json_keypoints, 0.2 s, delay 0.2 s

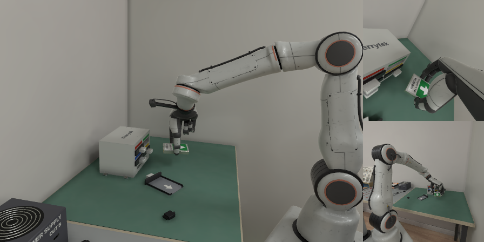R 608 62 885, 3 -5 -100, 69 -72 6, 65, tips 21 23 176, 33 109 178, 9 110 178, -14 60 80, -31 59 72. Base. Camera -6 792 1251, 61 -75 -27, -77 -64 6
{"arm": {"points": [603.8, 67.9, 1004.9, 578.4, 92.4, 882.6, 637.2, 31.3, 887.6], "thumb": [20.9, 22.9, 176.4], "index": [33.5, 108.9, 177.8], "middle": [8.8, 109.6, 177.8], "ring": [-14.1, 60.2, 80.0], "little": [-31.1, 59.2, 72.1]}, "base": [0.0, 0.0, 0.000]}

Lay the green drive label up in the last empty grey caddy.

{"arm": {"points": [566.1, 123.0, 1004.2, 551.1, 146.6, 882.3, 582.4, 83.7, 886.6], "thumb": [21.4, 35.7, 174.7], "index": [32.7, 101.7, 176.9], "middle": [8.8, 103.5, 176.6], "ring": [-14.2, 59.7, 80.5], "little": [-30.3, 58.9, 72.8]}, "base": [0.0, 0.1, 0.000]}
